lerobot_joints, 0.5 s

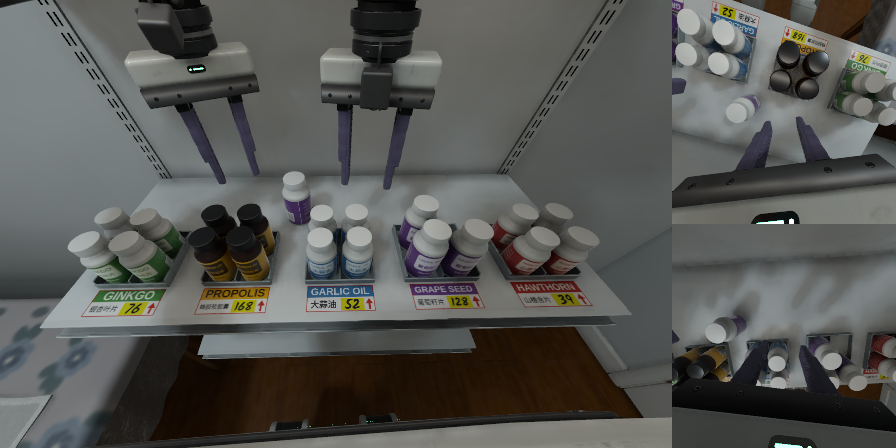R joints 129 19 -111 86 127 -88 74, 450 -72 127, -1 -1 -100, -24 -97 1, 58. L joints 118 30 -98 85 -67 98 78, 482 146 127, 0 0 -100, -39 92 0, 45. Torso joints 343. Base. Head -3 48. Camera 149 -5 350, 67 -4 -74, -6 -100 0
{"right_j1.pos": 128.7, "right_j2.pos": 18.6, "right_j3.pos": -110.7, "right_j4.pos": 86.5, "right_j5.pos": 127.1, "right_j6.pos": -87.6, "right_j7.pos": 73.7, "right_grip.pos": 45, "left_j1.pos": 117.7, "left_j2.pos": 30.1, "left_j3.pos": -97.8, "left_j4.pos": 85.2, "left_j5.pos": -66.6, "left_j6.pos": 98.1, "left_j7.pos": 78.3, "left_grip.pos": 35, "t1.pos": 342.9, "forward.pos": 0.0, "left.pos": 0.0, "turn_left.pos": 0.0, "pan.pos": -3.2, "tilt.pos": 48.0}

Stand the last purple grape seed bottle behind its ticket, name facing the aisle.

{"right_j1.pos": 121.1, "right_j2.pos": -2.1, "right_j3.pos": -105.5, "right_j4.pos": 61.0, "right_j5.pos": 124.9, "right_j6.pos": -92.3, "right_j7.pos": 53.8, "right_grip.pos": 45, "left_j1.pos": 119.5, "left_j2.pos": 45.4, "left_j3.pos": -100.1, "left_j4.pos": 89.4, "left_j5.pos": -69.3, "left_j6.pos": 101.4, "left_j7.pos": 67.3, "left_grip.pos": 35, "t1.pos": 344.0, "forward.pos": -0.2, "left.pos": 0.0, "turn_left.pos": 0.0, "pan.pos": -3.3, "tilt.pos": 48.0}
